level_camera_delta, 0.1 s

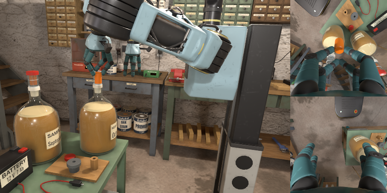R -54 158 1002, 0 100 0, -20 0 -98, 112, tips 19 -66 131, 19 66 131, -19 66 131, -19 -66 131. L -172 118 754, -15 96 23, -84 0 -54, 19, tips 19 19 130, 19 -17 131, -19 -4 131, -19 8 131. Base. Camera 487, 1 27 96, 100 -4 0

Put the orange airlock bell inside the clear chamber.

R500500500500500500500 L486465549500488500485t500492497i500513495m500512494r500487494 B500500500
